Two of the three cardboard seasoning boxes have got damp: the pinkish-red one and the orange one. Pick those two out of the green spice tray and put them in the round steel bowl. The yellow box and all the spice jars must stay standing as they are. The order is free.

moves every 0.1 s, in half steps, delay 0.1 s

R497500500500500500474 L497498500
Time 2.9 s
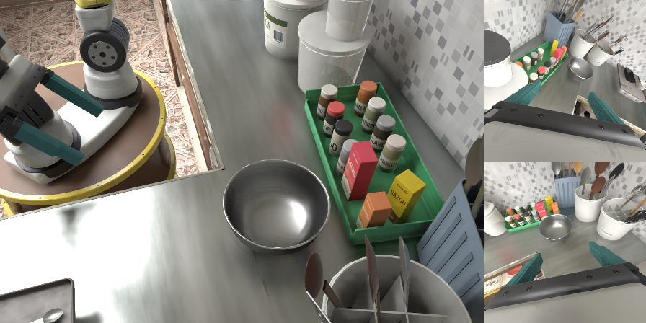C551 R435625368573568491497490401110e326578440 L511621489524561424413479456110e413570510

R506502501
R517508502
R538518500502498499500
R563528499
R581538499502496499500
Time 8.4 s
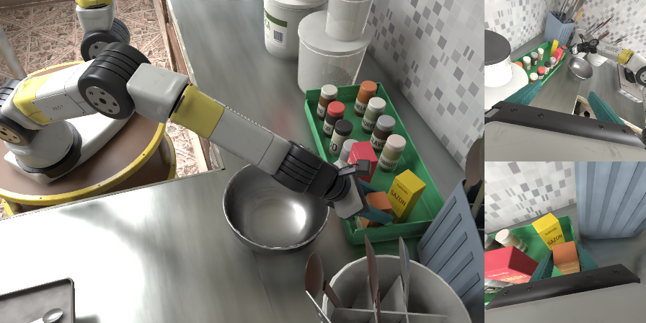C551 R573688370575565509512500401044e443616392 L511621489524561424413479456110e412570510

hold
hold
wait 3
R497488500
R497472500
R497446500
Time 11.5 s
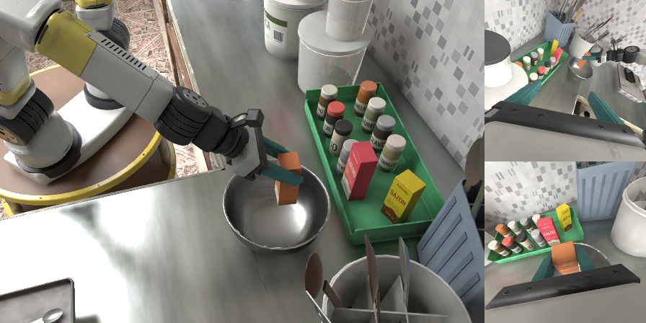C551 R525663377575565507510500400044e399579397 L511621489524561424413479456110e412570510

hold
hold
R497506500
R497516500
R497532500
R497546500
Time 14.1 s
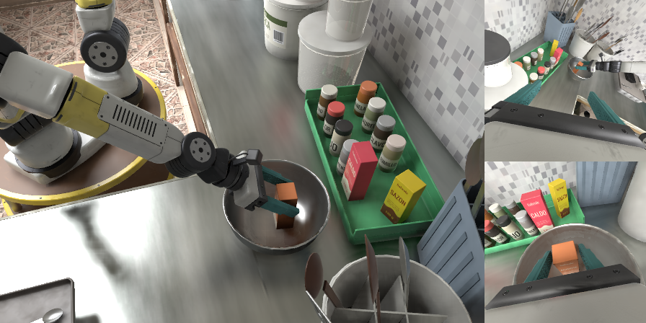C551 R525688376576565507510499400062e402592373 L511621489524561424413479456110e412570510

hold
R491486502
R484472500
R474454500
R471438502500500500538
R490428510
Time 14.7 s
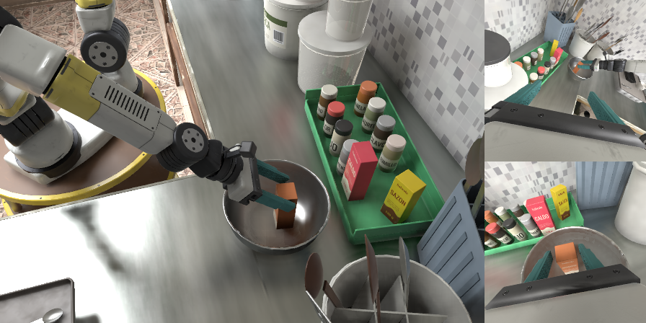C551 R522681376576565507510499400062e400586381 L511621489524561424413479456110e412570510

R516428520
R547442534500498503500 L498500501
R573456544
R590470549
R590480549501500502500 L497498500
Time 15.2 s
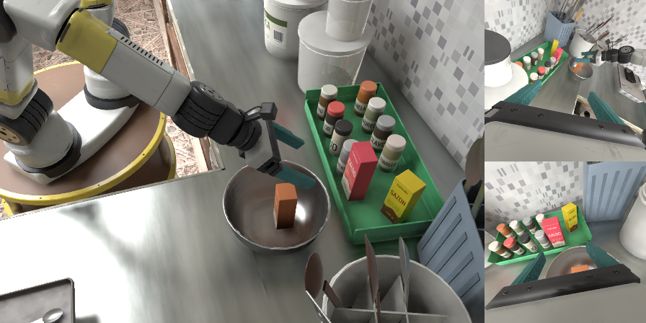C551 R533665385575566508511500401100e404581399 L511621489524561424413479456110e412570510

R586490547
R576496542500498500500
R553498532
R532498518
R512498506
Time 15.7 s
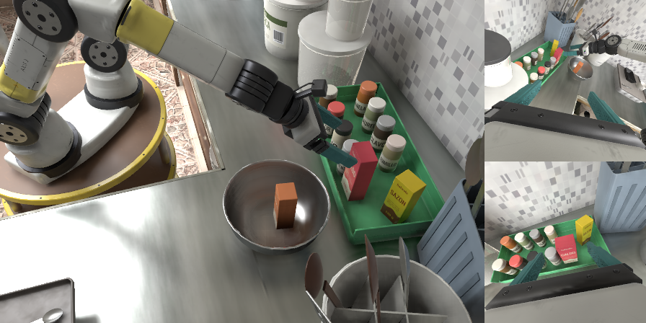C551 R553664396574567509512500401100e422588409 L511621489524561424413479456110e412570510

R501498502
hold
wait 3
R496498498
R495498497
hold
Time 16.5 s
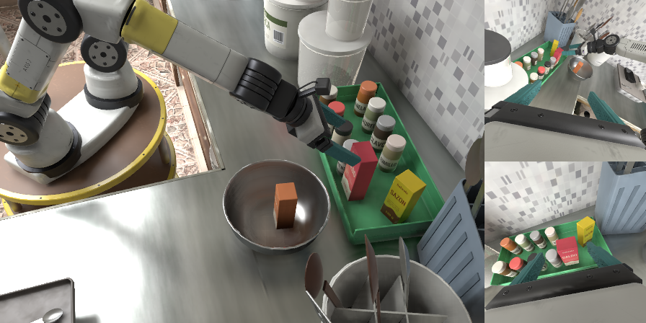C551 R555664396574567509512500401100e423589410 L511621489524561424413479456110e412570510

hold
hold
R503504500
R510510500
R521520501
R530528502
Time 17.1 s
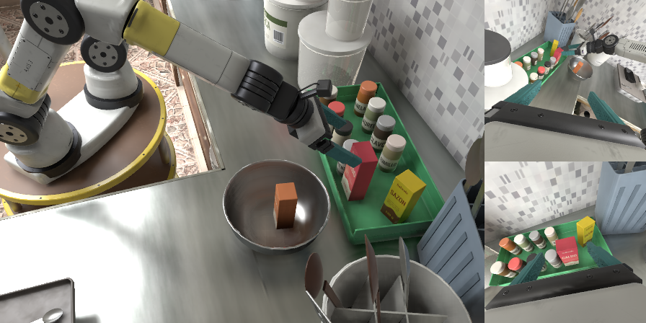C551 R556665396574567509512500401100e424590410 L511621489524561424413479456110e412570510

R534534504
R535534503499502498500
R535532503
R532530502
R523522500
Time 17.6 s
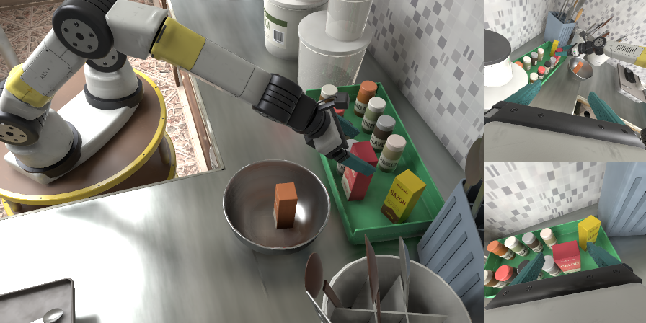C551 R566674397574567508511500401100e434598410 L511621489524561424413479456110e412570510

R513512500
R504504499
R500498500
hold
R497498500500500500460
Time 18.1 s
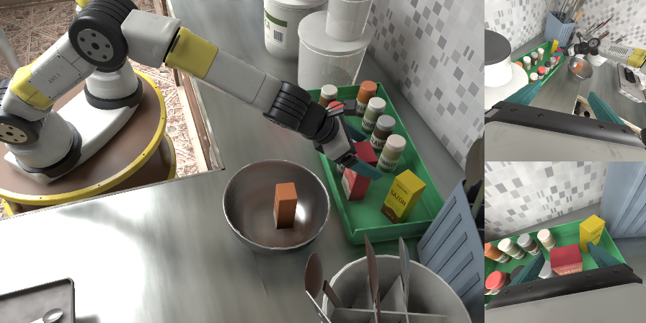C551 R570678397574566508511500401100e438602410 L511621489524561424413479456110e412570510

R496498498500500500460
R497498500500500500460
hold
R497498500500500500466
hold
hold
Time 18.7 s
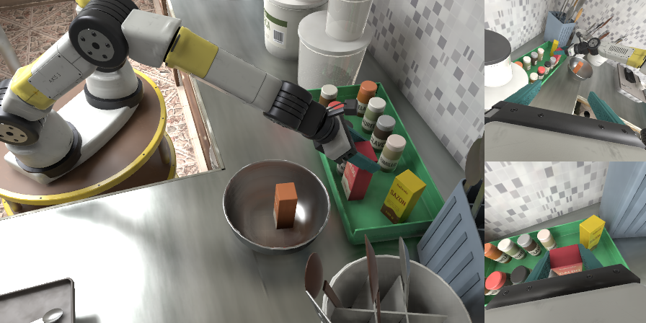C551 R570678397574567508511500401060e438603411 L511621489524561424413479456110e412570510

hold
hold
R497498500502500499492
hold
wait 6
R498486501
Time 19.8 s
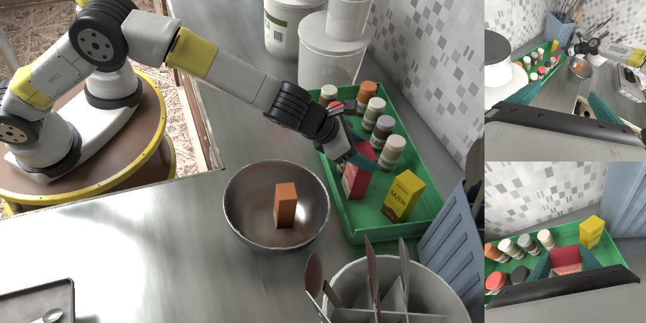C551 R570678397574567508511500401059e438603410 L511621489524561424413479456110e412570510

R498470501
R496442498
R496420501
R497406500
R494398499
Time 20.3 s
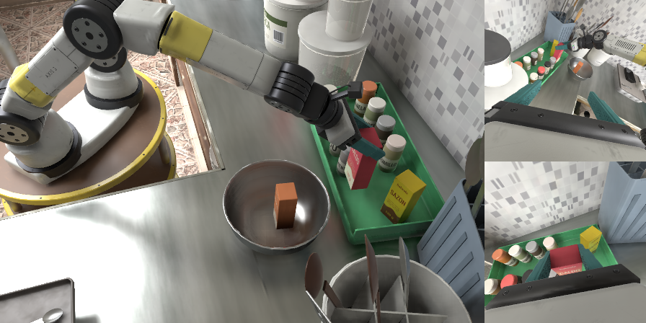C551 R570664397574566509511500401059e436600413 L511621489524561424413479456110e412570510

R481398492
R464406487
R441430478
R418458471500502500500
R404480466
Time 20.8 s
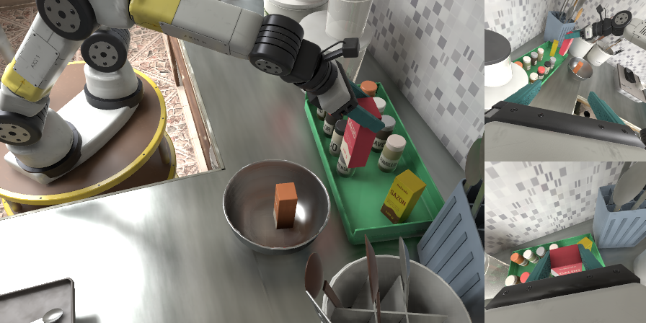C551 R561642394575566508511500401059e428591415 L511621489524561424413479456110e412570510

R401492466
R401498466
R400500464
R400500464
R400500464
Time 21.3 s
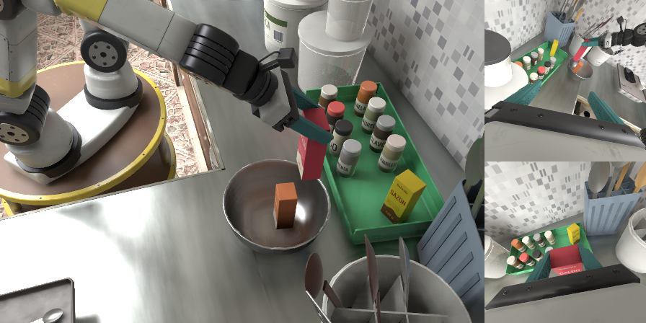C551 R534640384575566507510500400059e404578410 L511621489524561424413479456110e413570510

R403508465
R409518465
R428538473
R451552483
R474548493
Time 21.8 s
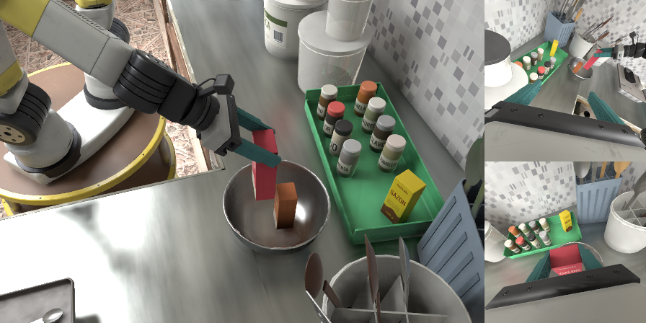C551 R512647376575566508510500401059e386573406 L511621489524561424413479456110e413570510

R490532497
R494516499500502500500
hold
hold
hold
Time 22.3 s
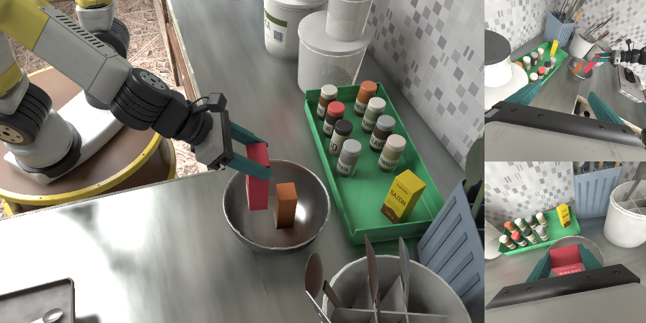C551 R510653375575566507509500400059e385573405 L511621489524561424413479456110e413570510

hold
hold
R498496501
R501496502
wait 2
R496498501
hold
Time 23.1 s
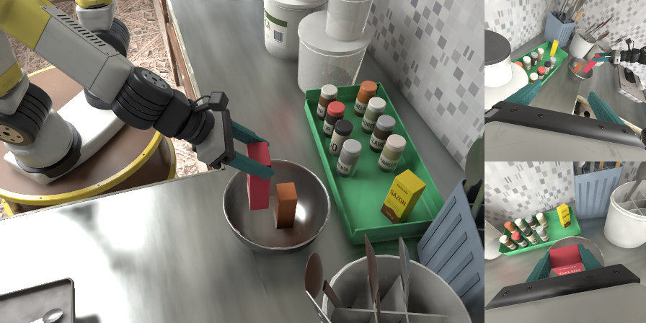C551 R510653375575566507509500400059e386573405 L511621489524561424413479456110e413570510

R497502500
R499510498
R502524499
R506540498
R506554495500500500500
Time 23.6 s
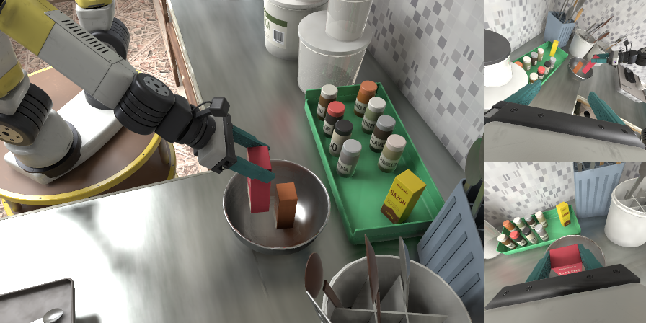C551 R511657375575566507509500400059e387573404 L511621489524561424413479456110e413570510

R508562497
R508558497
R506552498
R503542498
R499532498
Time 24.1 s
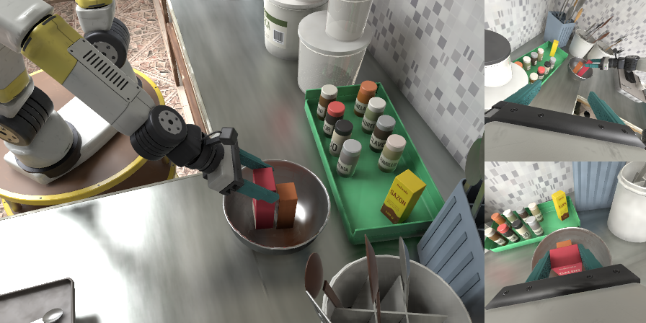C551 R514673374574566507510500400059e395577399 L511621489524561424413479456110e413570510

R497522500
R497516500
R497512500
hold
hold
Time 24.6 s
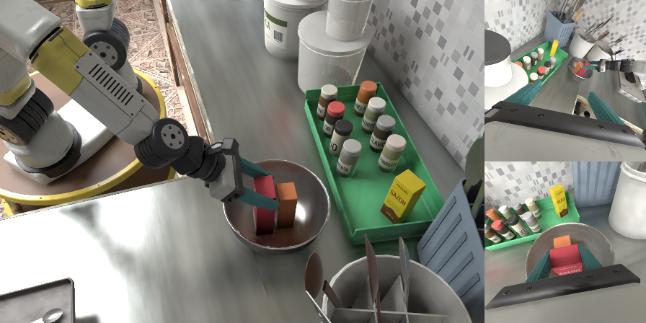C551 R514678374575566507509500400059e398579396 L511621489524561424413479456110e412570510

hold
R498502501500500500519
hold
hold
hold
R497498500
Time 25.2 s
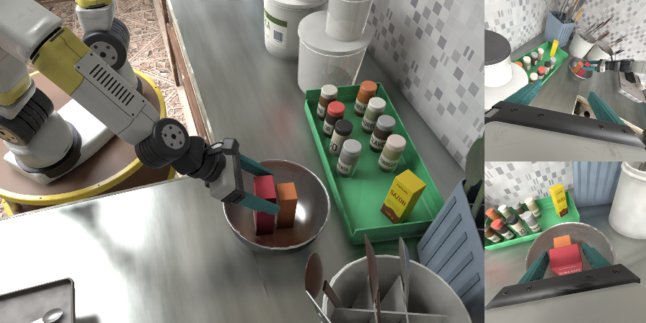C551 R514678374574566507509500400078e398579396 L511621489524561424413479456110e413570510

hold
R494490499
R490480500
R482462499
R470442498
R462430500500500500532
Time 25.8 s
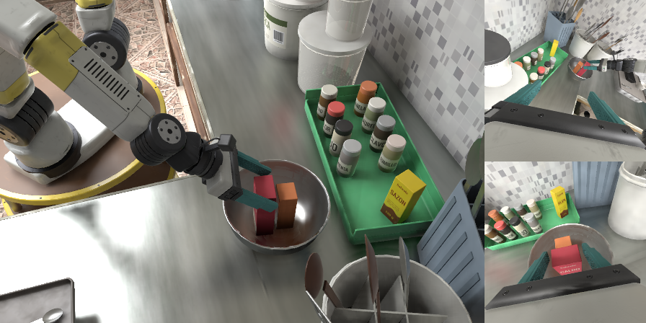C551 R512674374575566507510500400078e395577398 L511621489524561424413479456110e413570510

R458428505
R451428508
R440426514
R432428521
R432432523
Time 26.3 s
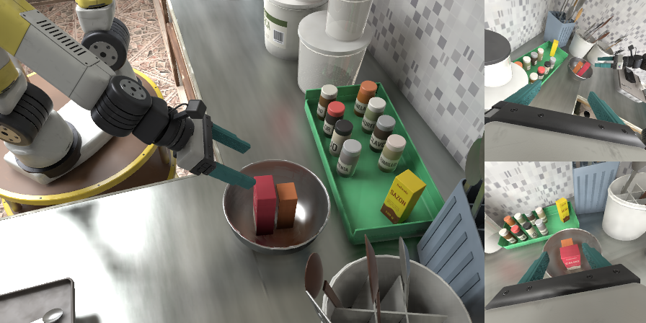C551 R499654376575566507509500400088e377571405 L511621489524561424413479456110e413570510

R442446520
R460466514
R479482509
R491492505
hold
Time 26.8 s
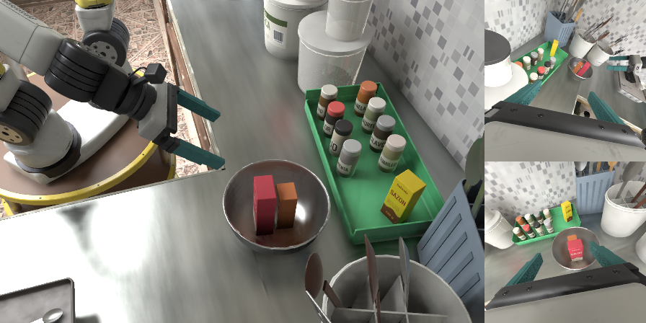C551 R487642380575566507509500400110e359570410 L511621489524561424413479456110e413570510

hold
hold
hold
hold
hold
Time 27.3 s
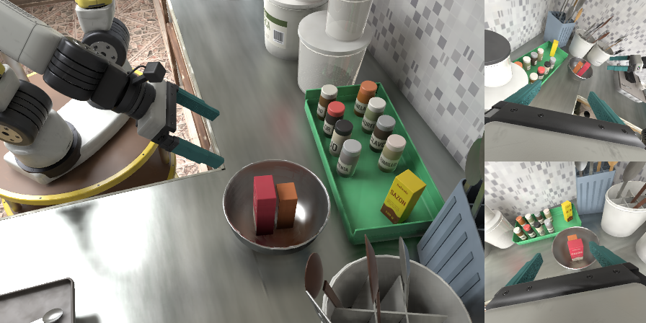C551 R487642380574566507510500400110e359570410 L511621489524561424413479456110e413570510

hold
hold
hold
hold
hold
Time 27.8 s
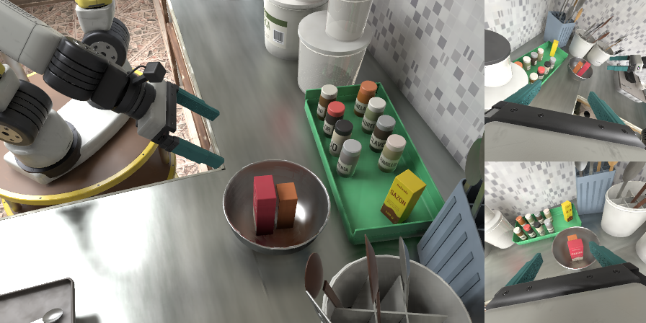C551 R487642380574566507510500400110e359570410 L511621489524561424413479456110e413570510

done
